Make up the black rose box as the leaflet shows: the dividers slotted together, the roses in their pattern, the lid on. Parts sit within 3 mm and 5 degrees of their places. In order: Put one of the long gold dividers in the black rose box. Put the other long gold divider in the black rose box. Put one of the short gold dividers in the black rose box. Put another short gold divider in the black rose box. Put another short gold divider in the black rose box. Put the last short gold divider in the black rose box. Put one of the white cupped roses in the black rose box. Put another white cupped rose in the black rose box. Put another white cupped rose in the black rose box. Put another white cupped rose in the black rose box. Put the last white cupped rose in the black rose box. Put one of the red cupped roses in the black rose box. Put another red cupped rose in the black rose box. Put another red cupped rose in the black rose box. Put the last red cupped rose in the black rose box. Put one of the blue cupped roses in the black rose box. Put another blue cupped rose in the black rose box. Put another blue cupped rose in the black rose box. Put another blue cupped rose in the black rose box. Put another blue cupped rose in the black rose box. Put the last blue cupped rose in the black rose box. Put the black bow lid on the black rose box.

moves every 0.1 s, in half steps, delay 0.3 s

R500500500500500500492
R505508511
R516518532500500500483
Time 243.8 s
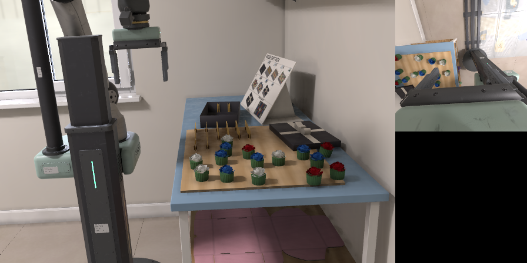C517 R468536492500600500400500499110e405471556

R529532559
R541546580500500500486
R545556594
R543558600500500500487
R540558604
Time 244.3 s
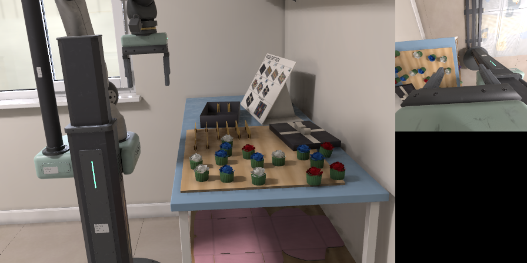C517 R473542501500600500400500499072e407470561

R538556604500500500490
R536556605
R534556607502502498492
R530556607
R528556608502500500493
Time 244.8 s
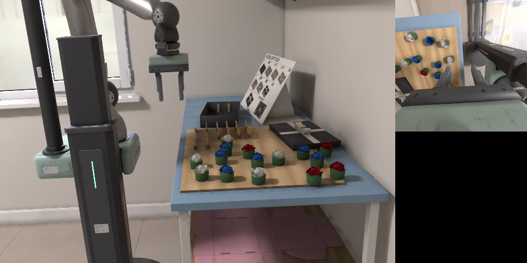C517 R484558529499600499400499499048e410467569

R526556608
R522556608500500500496
R518556611
R519554613
R516554611
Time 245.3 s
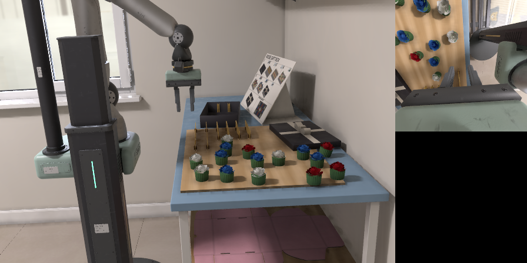C517 R492574558500600500400500500029e416466574

R512554611502500498497
R512552609
R508552610
R507546596
R504534574
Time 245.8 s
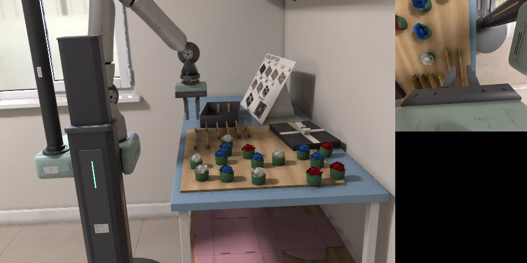C517 R496589589500600500400500500026e430467589

R503520546502500500500
R504508522
hold
R500500500500500500500
hold
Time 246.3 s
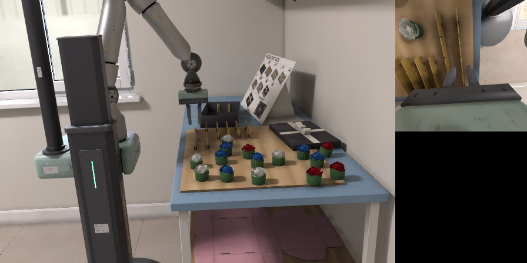C517 R497599609500600500400500500026e439471604

hold
R500502500
R498522500
R496546498
R498554498
R500550500
R500530500
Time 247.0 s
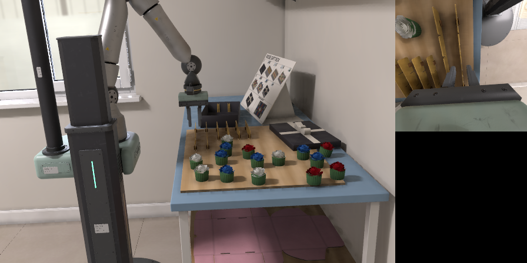C517 R497602609500600500400500500026e441471606

hold
hold
R500500500500500500474
R500500500
hold
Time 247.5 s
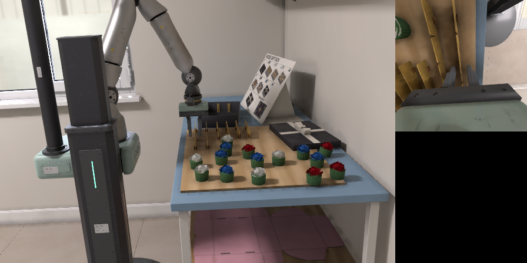C517 R496611609500600500400500500026e449475611

hold
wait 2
R500480500
R500456502
R500426504
R505410511
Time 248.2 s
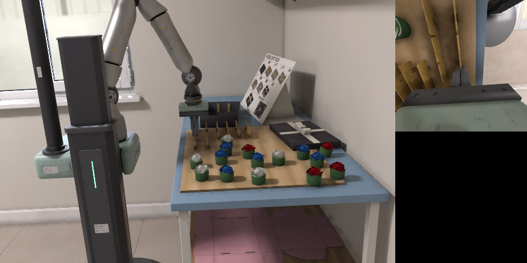C517 R497611609500600500400500500001e449475611

R521426544500502500500
R539458580500504500500
R550486603500506500500
R550500609500506500500
R553506611500504500500
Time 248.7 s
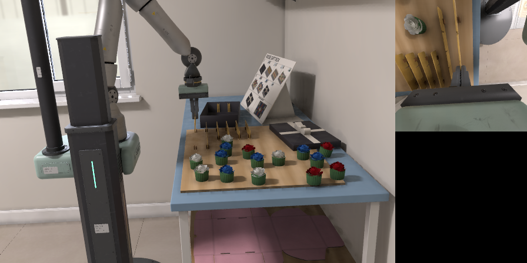C517 R498592613500600500400500501001e436469603

R552510609500506500500
R550510609500506500500
R551512611502506500500
R552512609502506500500e532554571
R552512607502506500500
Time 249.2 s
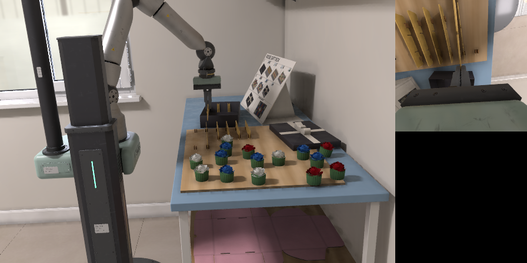C517 R512592643500600499400500506001e444478622

R550514607
R547514601500504498500
R540512584500506498500
R529510561502504500500
R518504532
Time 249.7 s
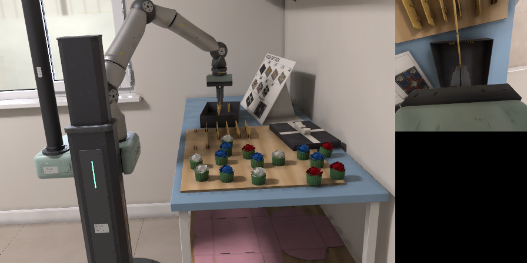C517 R526595673499600500401500511001e454493641

R507500511
hold
hold
hold
R500514500
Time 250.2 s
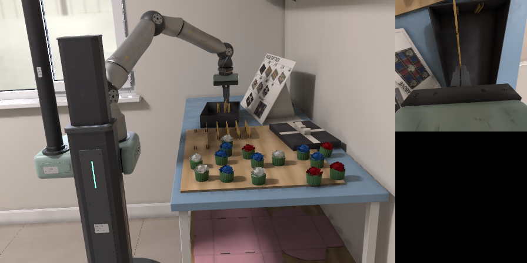C517 R533597687500600500401500514001e459503648

R500526500500500498500
R500532500
R500530500
R502532500
R500536500
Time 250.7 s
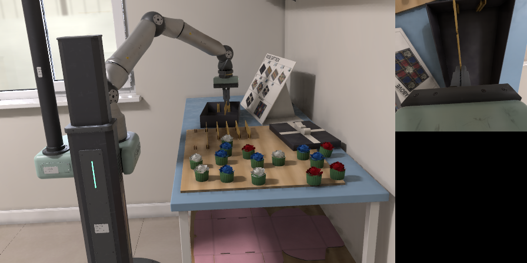C517 R533601687500600500401501514001e460504648

R500540500
R500536500
R500522498
hold
R500502500
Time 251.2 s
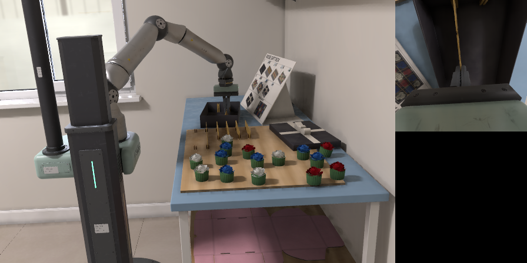C517 R533610687500600500401501514001e462508650

hold
R500502500500500500515
hold
hold
hold
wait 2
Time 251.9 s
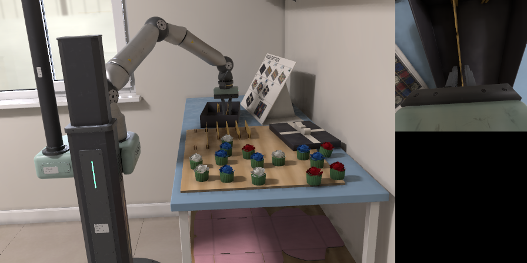C517 R533612687501600500401501514016e462509651

R500474500e492492499
R500448496e485476492
R494424481502498500500e479456476
R485418457500498502505
R475444422500496500500
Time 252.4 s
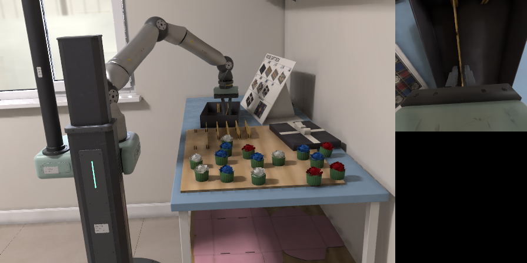C517 R533610687500600500401501514016e462509651

R466480393500494500505
R463500381500494500500
R461504380498494500500
R461506382498494502500
R462508379498494502500
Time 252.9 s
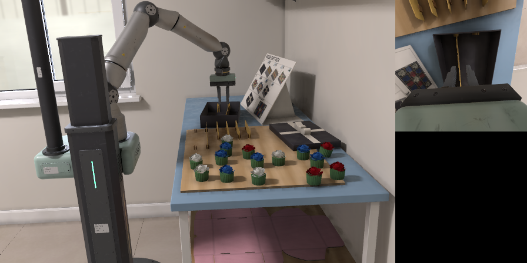C517 R528595671501600501401501511023e454493639

R462510379498494500500e484464447
R461512382500494500503e484470449
R461514384500494500500
R465514387498494500500
R472510409
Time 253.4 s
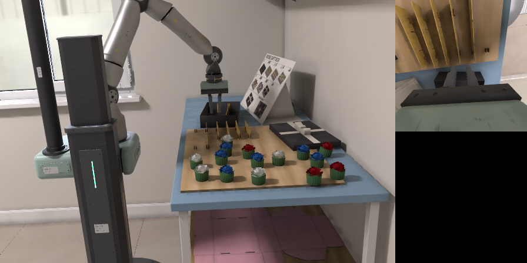C517 R517597637501600500400501505023e449480623

R479508434498498502500
R488506463500498502500
R496502486
R500500498
hold
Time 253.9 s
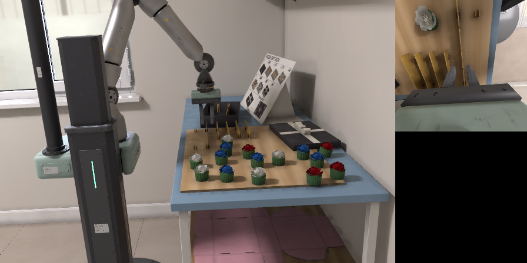C517 R508600611500600500400500500026e447475610

hold
R500522500
R500542500
R502548500
R500542498
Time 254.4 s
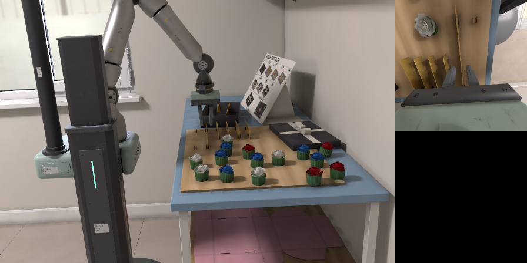C517 R508601609500600501400500500026e447474609

R500526498
hold
R500500500
R500500500500500498474
hold
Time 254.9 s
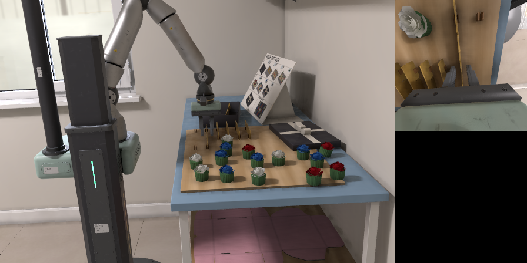C517 R508611609500600500400500500026e455479613

hold
hold
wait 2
R500478500
R500450502
R501418508
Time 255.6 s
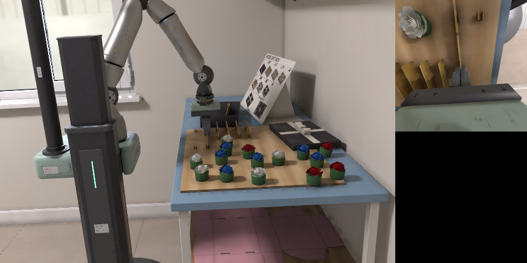C517 R508611609501600500400501500001e455479613

R502404522
R509430561500502502500
R518468605500506502500
R520494629498506500500
R516506629500506500500
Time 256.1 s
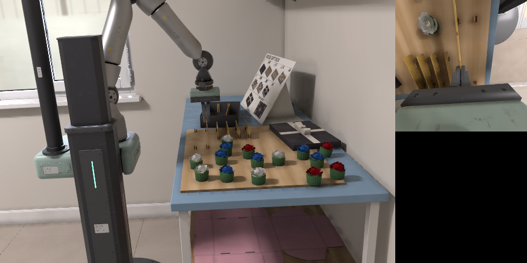C517 R508595611501600501400501500001e443472607

R518510629500508500500e515534577
R520512629500508500500e513540579
R519514631502506500500e514544575
R520514629502506500500
R518514627500506500500
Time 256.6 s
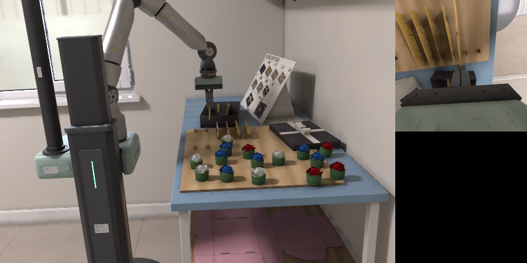C517 R513592643500600500400500506001e445478622

R518516623500506500500
R517514599502504500500
R510510573502504500500
R506504540
R504502516
